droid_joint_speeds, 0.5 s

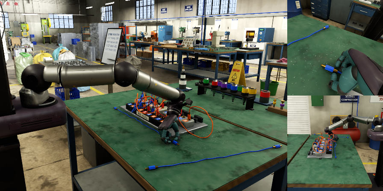R joints 32 87 49 45 -75 104 -167, 564 -259 -4, 2 -41 -91, -100 -4 0, 9, tips 18 30 106, 18 64 108, 6 44 74, -10 40 66, -21 39 60. Torso joints 722. Base. Camera -91 -1014 510, 53 80 -27, 84 -55 0

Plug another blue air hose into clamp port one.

[0.00, 0.00, 0.00, -0.01, 0.00, 0.00, -0.01, 0.98, 0.001, 0.011, 0.000, 0.003, -0.014, 0.000, 0.000, 0.000, 0.000, 0.000, 0.000, 0.000, 0.000, 0.000, 0.000, 0.000, 0.000, 0.000, 0.000]
